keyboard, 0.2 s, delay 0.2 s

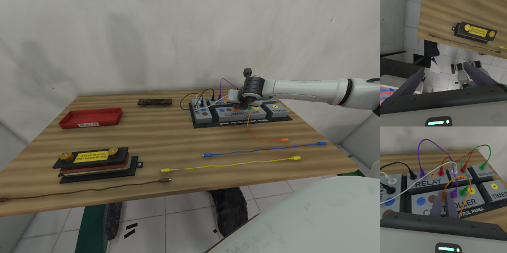R 240 376 584, 15 71 69, 97 2 -22, 12. L -449 153 60, 0 100 0, 88 0 48, 128. Base. Head -29 42. Camera 440, 0 66 75, 100 0 0

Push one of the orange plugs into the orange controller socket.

R> d1 f7 k1 x12
